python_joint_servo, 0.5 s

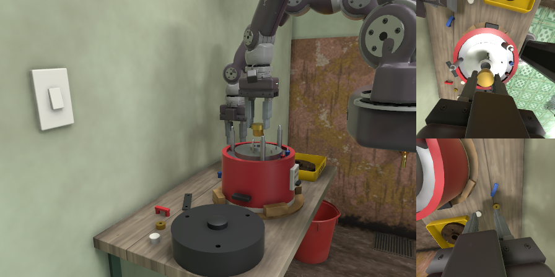R joints -8 47 25 75 0 35 -82, 512 -124 122, -2 0 -100, 100 0 -2, 38. L joints -29 14 37 95 0 34 -59, 380 10 219, 0 0 -100, -100 -2 0, 36. Torso joints 819. Base. Camera 59 804 402, 50 -83 -25, -86 -51 -3
right.servo_j([-0.142, 0.813, 0.428, 1.302, 0.006, 0.615, -1.433])
right.gripper.move(0.038)
left.servo_j([-0.512, 0.252, 0.640, 1.660, -0.006, 0.589, -1.037])
left.gripper.move(0.036)
torso.move(0.819)
base.move(0.000, 0.000, 0.000)

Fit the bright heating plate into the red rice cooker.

right.servo_j([-0.069, 1.093, 0.378, 1.068, -0.005, 0.608, -1.497])
left.servo_j([-0.518, 0.268, 0.651, 1.653, 0.001, 0.564, -1.036])
left.gripper.move(0.000)
